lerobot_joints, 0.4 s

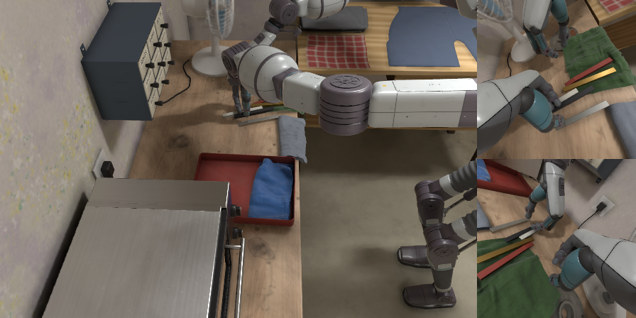R joints 88 62 -68 94 79 -48 -5, 788 -344 874, 2 1 -100, 83 56 2, 24, tips 21 36 153, 30 80 155, 6 80 155. L joints 115 5 -105 60 102 -58 -18, 822 -157 860, -11 29 -95, -32 89 31, 22, tips 21 -36 153, 30 -79 155, 6 -79 155. Torso joints 438. Base. Camera 700 984 1855, 9 -67 -74, -100 -9 -4
{"right_j1.pos": 87.9, "right_j2.pos": 62.0, "right_j3.pos": -68.0, "right_j4.pos": 94.2, "right_j5.pos": 79.5, "right_j6.pos": -48.4, "right_j7.pos": -5.1, "right_grip.pos": 20, "right_thumb_x.pos": 21.3, "right_thumb_y.pos": 36.4, "right_thumb_z.pos": 153.0, "right_index_x.pos": 29.9, "right_index_y.pos": 80.5, "right_index_z.pos": 154.7, "right_middle_x.pos": 5.7, "right_middle_y.pos": 80.5, "right_middle_z.pos": 154.7, "left_j1.pos": 115.0, "left_j2.pos": 4.9, "left_j3.pos": -104.8, "left_j4.pos": 59.8, "left_j5.pos": 101.9, "left_j6.pos": -58.0, "left_j7.pos": -17.9, "left_grip.pos": 19, "left_thumb_x.pos": 21.4, "left_thumb_y.pos": -36.5, "left_thumb_z.pos": 152.9, "left_index_x.pos": 29.6, "left_index_y.pos": -79.3, "left_index_z.pos": 154.7, "left_middle_x.pos": 5.8, "left_middle_y.pos": -79.0, "left_middle_z.pos": 154.7, "t1.pos": 438.0, "forward.pos": 0.0, "left.pos": 0.0, "turn_left.pos": 0.0}

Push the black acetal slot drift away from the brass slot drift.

{"right_j1.pos": 87.9, "right_j2.pos": 62.0, "right_j3.pos": -68.0, "right_j4.pos": 94.1, "right_j5.pos": 79.5, "right_j6.pos": -48.4, "right_j7.pos": -5.1, "right_grip.pos": 20, "right_thumb_x.pos": 21.3, "right_thumb_y.pos": 35.8, "right_thumb_z.pos": 153.9, "right_index_x.pos": 29.9, "right_index_y.pos": 80.6, "right_index_z.pos": 154.7, "right_middle_x.pos": 5.7, "right_middle_y.pos": 79.9, "right_middle_z.pos": 154.8, "left_j1.pos": 114.7, "left_j2.pos": 4.8, "left_j3.pos": -104.7, "left_j4.pos": 59.6, "left_j5.pos": 101.7, "left_j6.pos": -57.9, "left_j7.pos": -17.9, "left_grip.pos": 19, "left_thumb_x.pos": 21.4, "left_thumb_y.pos": -36.0, "left_thumb_z.pos": 153.5, "left_index_x.pos": 29.6, "left_index_y.pos": -79.3, "left_index_z.pos": 154.7, "left_middle_x.pos": 5.8, "left_middle_y.pos": -79.1, "left_middle_z.pos": 154.9, "t1.pos": 438.0, "forward.pos": -0.1, "left.pos": 0.0, "turn_left.pos": 0.0}
